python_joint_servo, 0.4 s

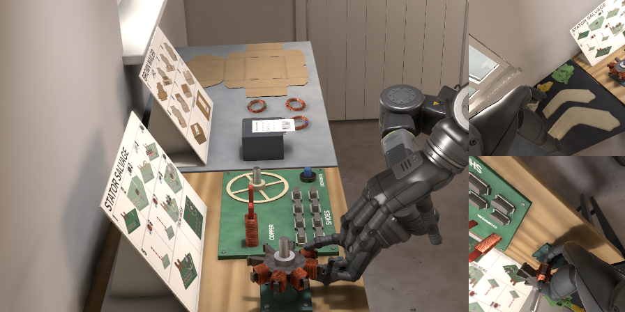R joints 106 28 -105 115 -147 81 101, 602 -87 80, 100 -3 0, 0 0 -100, 30, tips 15 25 123, 23 70 125, 6 69 124, -10 40 62, -21 39 56. L joints 135 52 -76 91 -93 101 -141, 527 283 360, 0 0 -100, -100 0 0, 96, tips 15 12 123, 21 -106 124, 4 -106 125, -13 -107 122, -28 -104 102. Torso joints 142. Base. Camera 723 1145 939, 1 -89 -45, -100 1 -5
right.servo_j([1.856, 0.488, -1.834, 2.014, -2.570, 1.420, 1.757])
right.gripper.move(0.030)
right.move_thumb(0.015, 0.025, 0.123)
right.move_index(0.023, 0.070, 0.125)
right.move_middle(0.006, 0.069, 0.124)
right.move_ring(-0.010, 0.040, 0.062)
right.move_little(-0.021, 0.039, 0.056)
left.servo_j([2.360, 0.900, -1.321, 1.588, -1.622, 1.756, -2.465])
left.gripper.move(0.096)
left.move_thumb(0.015, 0.012, 0.123)
left.move_index(0.021, -0.106, 0.124)
left.move_middle(0.004, -0.106, 0.125)
left.move_ring(-0.013, -0.107, 0.122)
left.move_little(-0.028, -0.104, 0.102)
torso.move(0.142)
base.move(0.000, 0.000, 0.000)

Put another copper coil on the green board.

right.servo_j([1.893, 0.634, -1.878, 2.065, -2.599, 1.171, 1.602])
right.gripper.move(0.015)
right.move_thumb(0.016, 0.042, 0.119)
right.move_index(0.023, 0.062, 0.124)
right.move_middle(0.006, 0.063, 0.122)
right.move_ring(-0.010, 0.040, 0.058)
right.move_little(-0.020, 0.039, 0.053)
left.servo_j([2.363, 0.897, -1.320, 1.585, -1.621, 1.759, -2.465])
torso.move(0.141)
